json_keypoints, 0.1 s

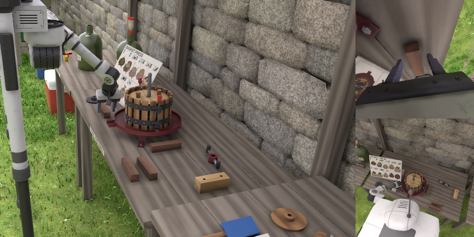R 559 365 36, 2 42 -91, -100 4 0, 63. Base. Camera 61 -1405 794, 42 82 -40, 90 -42 7
{"arm": {"points": [556.8, 314.7, 144.9, 599.9, 363.3, 35.8, 517.4, 366.5, 35.9]}, "base": [0.0, 0.0, 0.000]}

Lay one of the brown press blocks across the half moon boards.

{"arm": {"points": [556.9, 319.6, 134.8, 600.3, 368.2, 25.9, 517.8, 371.5, 25.8]}, "base": [0.1, 0.2, 0.000]}
